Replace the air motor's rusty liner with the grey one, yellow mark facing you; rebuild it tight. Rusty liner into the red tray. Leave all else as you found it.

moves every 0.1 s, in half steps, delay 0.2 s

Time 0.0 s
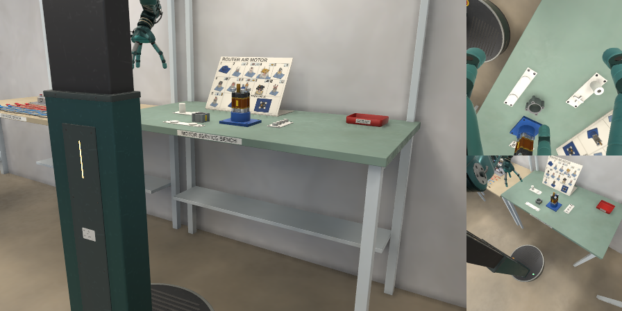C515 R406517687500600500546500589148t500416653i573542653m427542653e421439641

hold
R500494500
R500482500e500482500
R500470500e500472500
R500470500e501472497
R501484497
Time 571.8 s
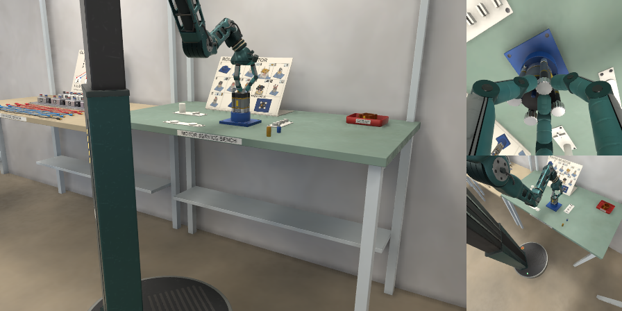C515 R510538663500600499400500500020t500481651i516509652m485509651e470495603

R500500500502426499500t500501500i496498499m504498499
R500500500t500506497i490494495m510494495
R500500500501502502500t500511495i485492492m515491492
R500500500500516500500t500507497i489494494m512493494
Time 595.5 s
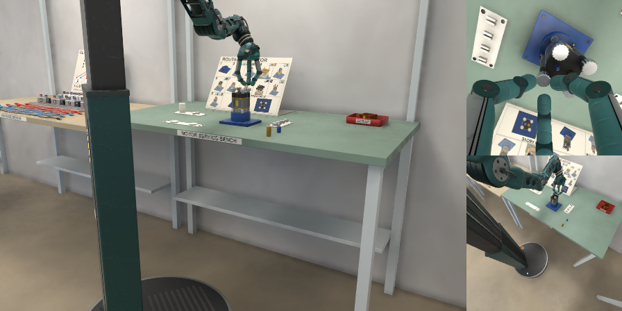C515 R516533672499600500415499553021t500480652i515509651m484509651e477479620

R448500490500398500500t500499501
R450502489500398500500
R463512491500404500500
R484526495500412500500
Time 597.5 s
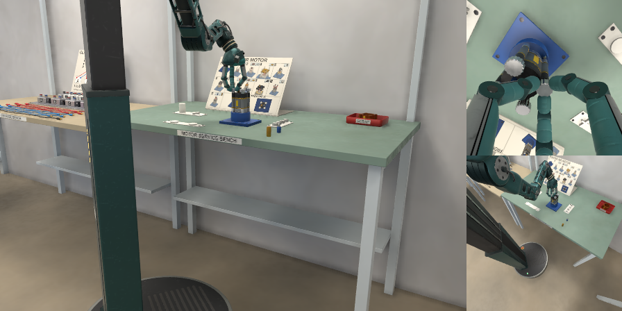C515 R501539669500600500410500543015t500485652i514508651m486508651e467489613

hold
Rt500519490i478487486m523486485
R500498500500498500500t500509496i489493494m512493494
R500498500500492500500t500499500i499500500m500500501
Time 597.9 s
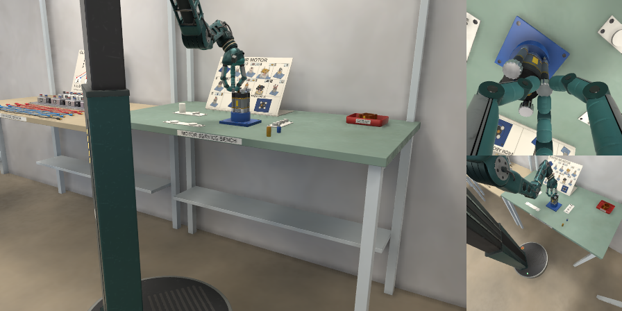C515 R501539669500600500412500548015t500485652i514508651m486508651e468488614

R500496500500462500500i501500500m499500500
R500496500501418502500t500499499i501500499m499501499
R500496500501386502500t500499499i501501499m499501499
R501498497500376500500t500498500m498501500
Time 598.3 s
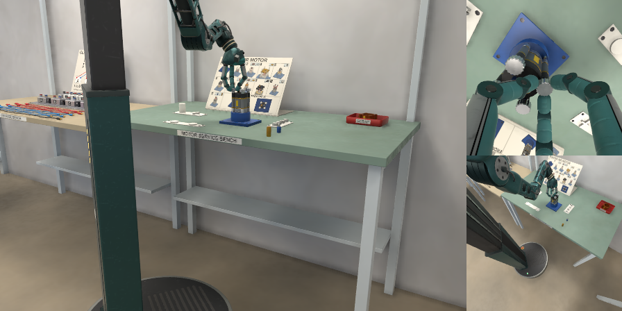C515 R501538669500600500405500531019t500483652i516509652m484509652e467489613

R501500497502374499500t500499500
R501502497502374499500t500499501i502501501m499501501
R502502499502408499500t500503501i498499501m503498501
R502502499502458499500
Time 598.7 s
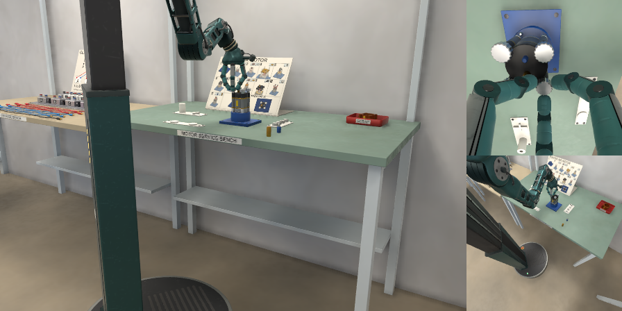C515 R501538669500600500415499447022t500481652i517510651m483510652e466497601

R500502500500494500500t500504500i496498500m504497500
R500504500500506500500t500502499i499500500m502499499
R500504500500538500500t500509495i490494494m513493493
R499502498501582502500t500516492i481489488m521488487
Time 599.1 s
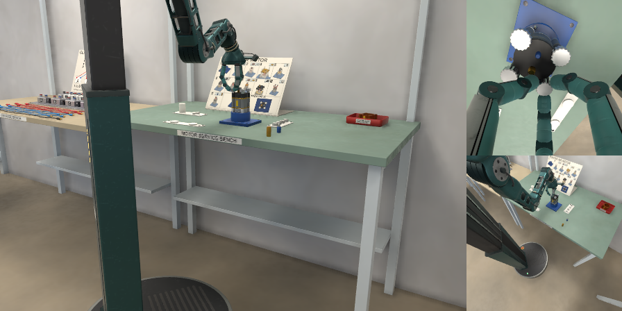C515 R501538669500600500434500425018t500483653i515509653m484509653e467499597

R499500498500614500500t500516491i481489487m522488486
R500500500498626501500t500516492i483490490m519489488
R501500502499628498500t500518490i481489488m522487485
R500500500499628498500t500516492i483490490m519489488
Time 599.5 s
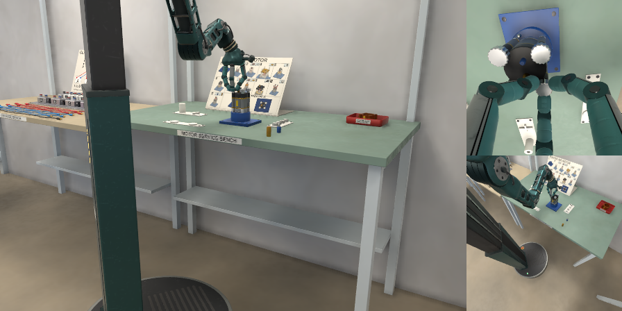C515 R501539669500600500404500473015t500484652i513508651m486508652e466497601

R500498500499598498500t500517491i481489488m523487486
R501498502498550501500t500518490i478487486m525485483
Rt500519490i477487485m526485482
hold
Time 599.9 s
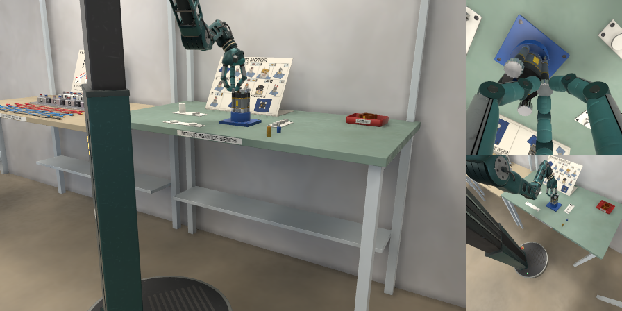C515 R501539669501600500410500543015t500485651i514508651m485509652e467489613

Rt500517490i477487485m525485483
Rt500508496i488493494m513493493
R498496501t500499500i499500500m501500500
R498494501t500499500i501500500m499500500
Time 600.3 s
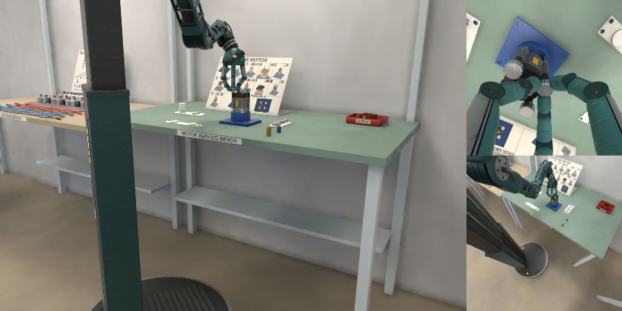C515 R501539669500600500412500548015t500486651i514508651m485509652e468487614

Rt500499500i501501500m499501500
R500488500t500499499i501501499m499501499
R500476500t500501499i499499499m501500499
R515468482500496500500t500497500i503501500m497502500
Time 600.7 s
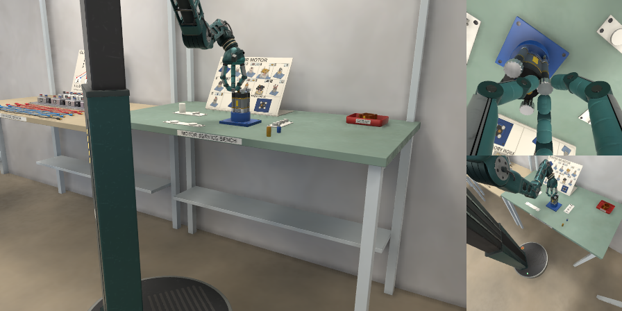C515 R501538669500600500413500549020t500483652i516509652m483510653e468487615

R540470455500494500500t500495500
R566482427t500495501
R585492408500500500500
R593498399500502500500t500498501i501501501
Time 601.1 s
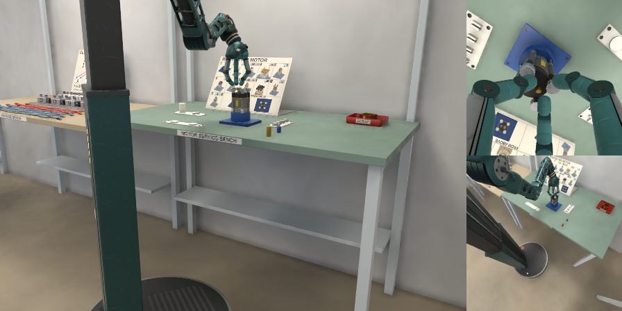C515 R506532664500600500411500547026t500479652i518511652m481511652e469489612

R592500397500504500500
R591504400499504498500
R592510402499504498500
R585532408497504499500
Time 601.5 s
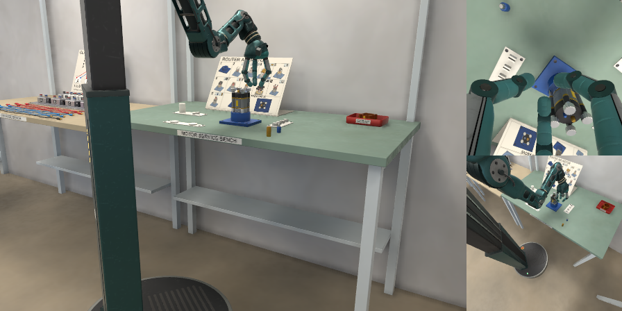C515 R522531646500600501412499548029t500477653i520511653m480511652e476495600

R576560418500504500500
R555588437500504500500
R532600464499504498500
R514588485
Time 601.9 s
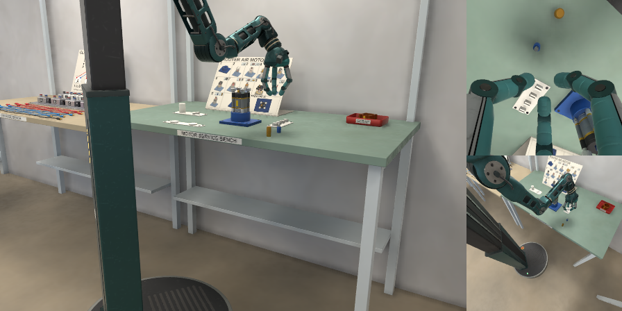C515 R541540625499600500414499550029t500477653i520512653m480511652e481498590

R503562497
R498534501
R498514501
hold
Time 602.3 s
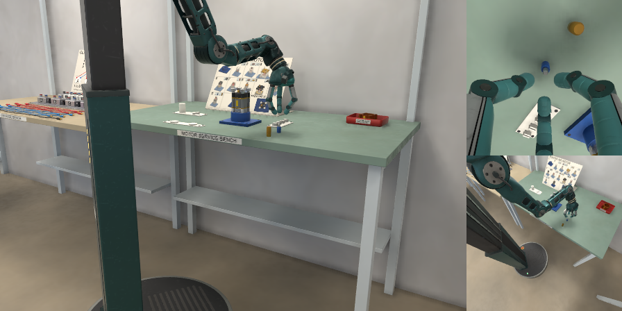C515 R544556622500600500414500552029t500477653i520511653m480511652e481500586

hold
R501502502
R499512503
R498526501
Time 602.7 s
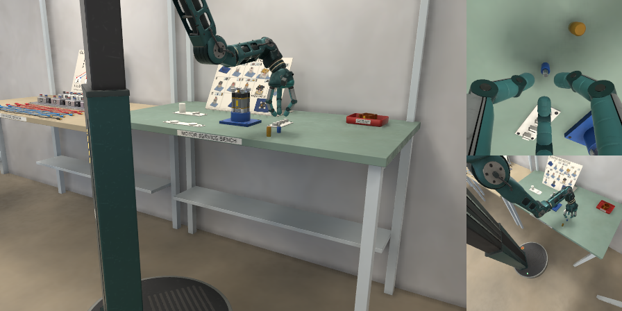C515 R544556622500600500414500552029t500477653i520511653m480511652e481500586

R497546499
R498558501
R500550500
R500532500t500503500i497498500m502499500
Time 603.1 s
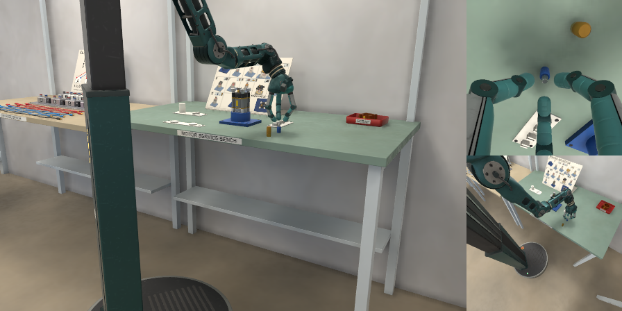C515 R544563622500600500414500552029t500477653i520511653m480511652e481500586

R500516500t500509500i492495500m507496500
R500508500t500505500i497498499m503498500
Rt500506498i492495496m507496497
Rt500503500i497498500m502499500
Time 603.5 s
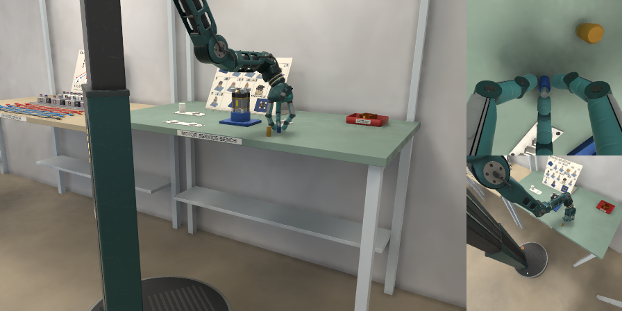C515 R544570622500600500414500552019t500483653i515509653m484509653e482500587

Rt500504500m503498501
Rt500503498i497499498m504498498
Rt500508495i489494493m512493493
Rt500513492i482490487m518490487
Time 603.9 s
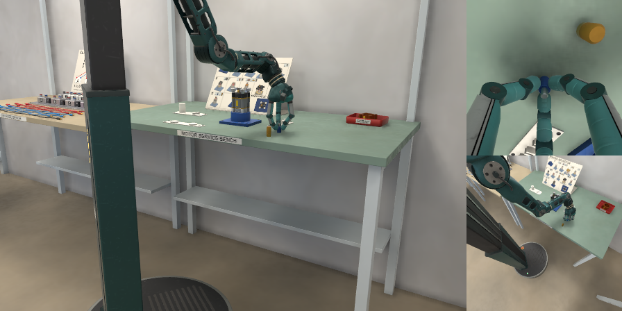C515 R544570622500600500414500552013t500486653i513507653m486508653e482499587

R500498500t500513493
R500488500
R500472500i484491490
R500444500m517491490
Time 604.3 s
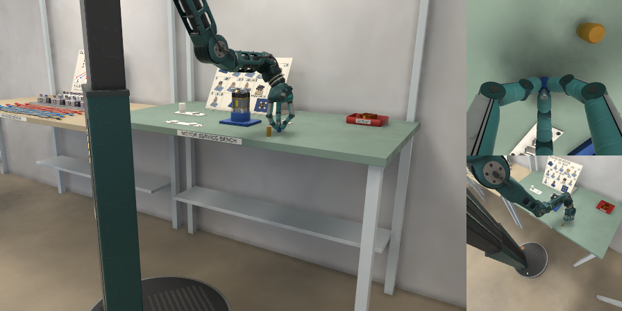C515 R544570622500600500414500552010t500487651i511506650m488507651e482499587

R498418501
R494396506500502500500
R489386516
R476386535501502502500
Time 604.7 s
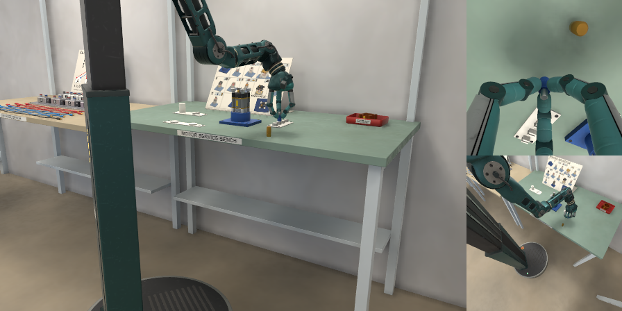C515 R544557622501600500414500552010t500487651i511506650m488507651e481500586

R463398554499504503500
R449422576
R440446592498502501500
R431472601500502500500
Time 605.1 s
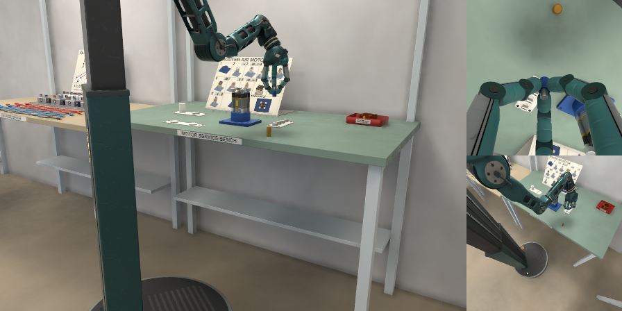C515 R538535630500600500416500554010t500487651i511506650m488507651e481498591

R429488602
R427496603501502502500
R431498601501502502500
R436504591
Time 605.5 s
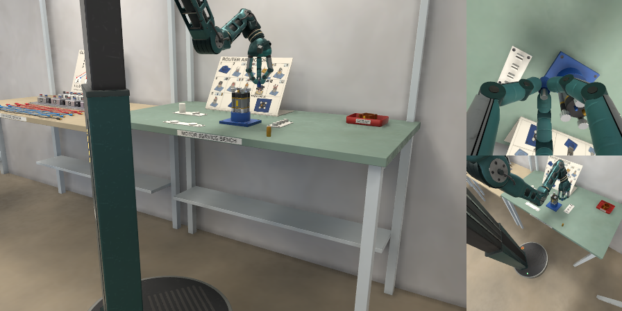C515 R524529651501600500416501555010t500487651i511506650m488507651e479492604

R448510577500502500500
R467518547
R487522519
R499516503
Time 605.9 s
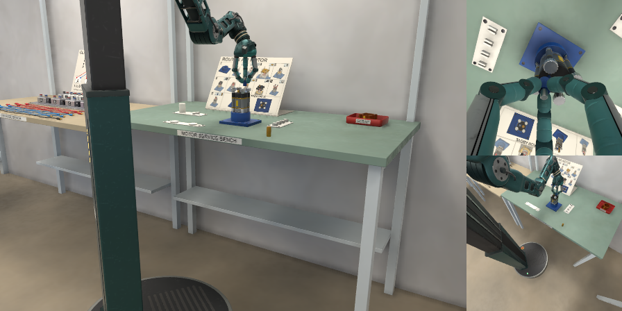C515 R512531668501600499417501556010t500487651i511506650m488507651e474484616

R502506499
hold
hold
hold
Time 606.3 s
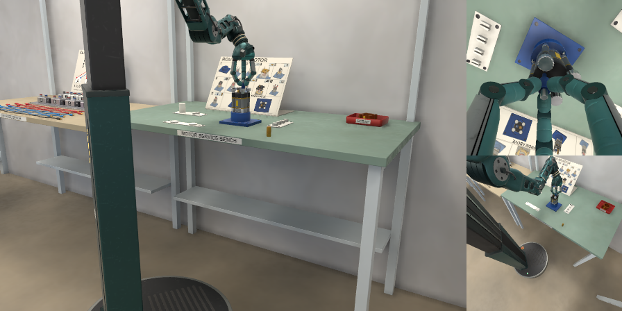C515 R511533669500600500417501556010t500487651i511506650m488507651e474483618

R499504498
R501506496
R501508496
R499510498
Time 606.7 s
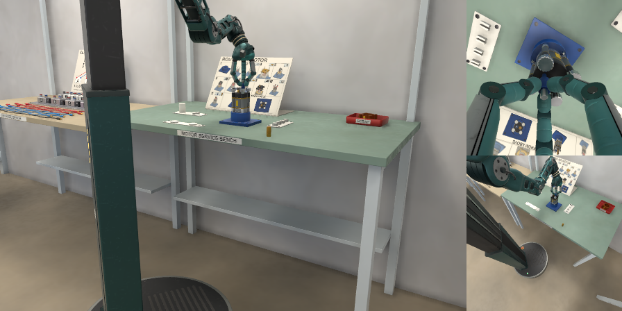C515 R511534669500600500417501556010t500487651i511506650m488507651e474483617

R500512500501500502500
R500512500
R500510500
R500510500t500512494i483491490m518491489
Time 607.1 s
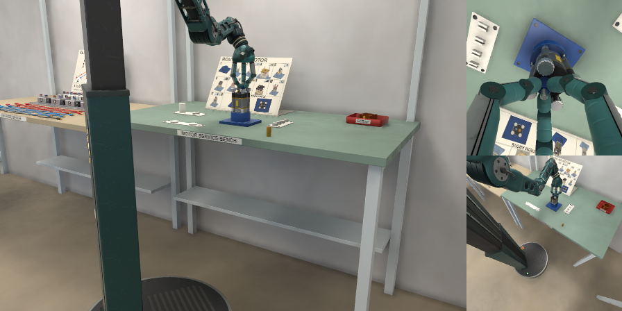C515 R511536669500600500417500556010t500487651i511506650m488507651e474483617

R500510500
R499510498
R499514498
R500518500
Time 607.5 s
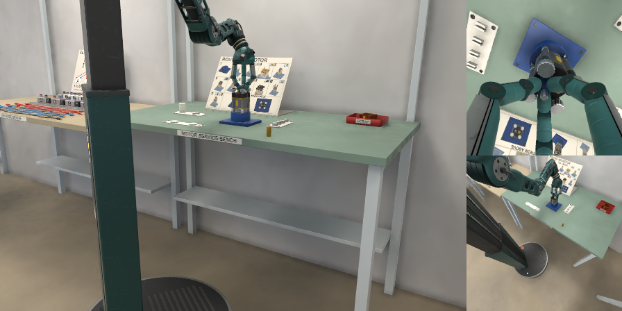C515 R511537669500600500417500556010t500487651i511506650m488507651e474483617

R500520500
R500524500
hold
R501502504500500500500
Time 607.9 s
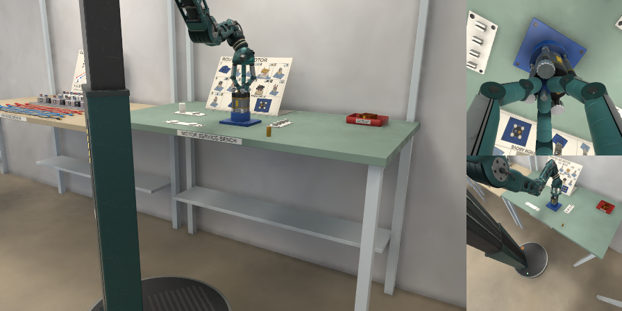C515 R511538669500600501417500556010t500487651i511506650m488507650e474483617

R501502502498500501500
hold
hold
hold
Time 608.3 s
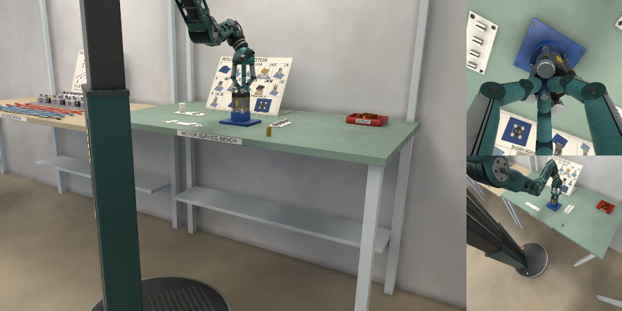C515 R511538669500600500417500556010t500487651i511507651m488507651e474483617

hold
R500500500
R499498498
R499496498
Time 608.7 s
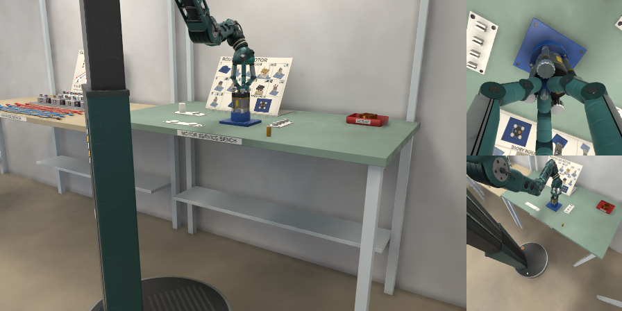C515 R511538669500600500417500556010t500487651i511506651m488507651e474483617

hold
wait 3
R500500500t500507497i492495495m509495495
Rt500500499i499500500m501500500
Rt500499500i501500500m499500500
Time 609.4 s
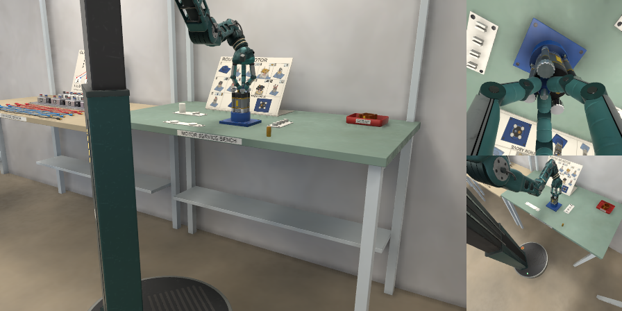C515 R511538669500600500417500556010t500487651i511506651m488507651e474484617

Rt500499500i501501500m499501500
R500500500t500498500i502501500m499501500
R500496500t500498500m498501500
R499486498
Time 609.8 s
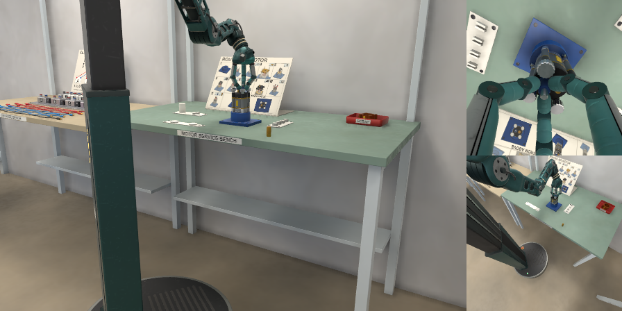C515 R511538669500600500417500556014t500485651i513508651m486508651e474484617

R501472496t500498500i502501500
R506456481500492500500t500497501i503502501m499501501
R516448459500484500500t500496501i504502501m497502501
R526464422500486500500t500495501i504503501m496502501
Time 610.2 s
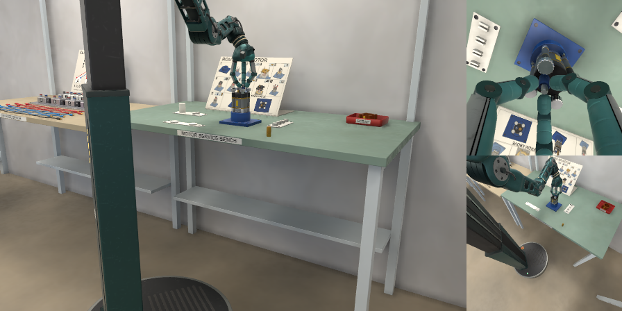C515 R511535669500600500417500556018t500483651i514508651m484509651e474484617

R535486391
R542500374498496501500
R544502373
R543502376498496501500
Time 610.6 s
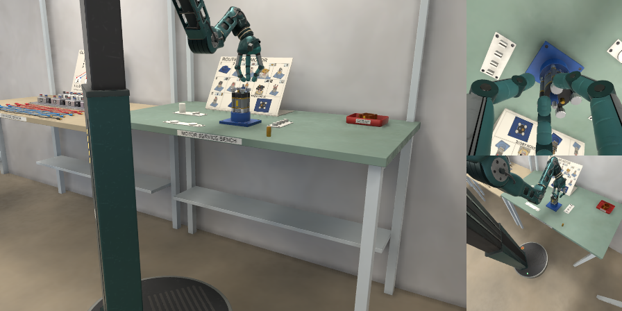C515 R516527655500600501413500549028t500478653i519511652m481511653e474492606

R542506379
R540520381500496500500
R538540386499494498500
R533568403497494499500
